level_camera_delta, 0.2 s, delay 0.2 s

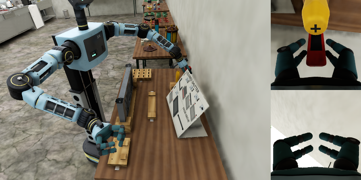R -94 503 352, 72 0 -70, 70 0 72, 13, tips 19 -15 109, 19 15 109, -19 15 109, -19 -15 109. L 380 709 1187, 53 85 2, -3 0 100, 51, tips 19 33 131, 19 -34 131, -19 -34 131, -19 34 131. Base. Camera 892, -4 59 81, 100 8 0

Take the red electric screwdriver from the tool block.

R500500500500500500499t500500500i500500500m500500500r500500500 L501500499500500500485t500492500i500508500m500508500r500492500 B500500500
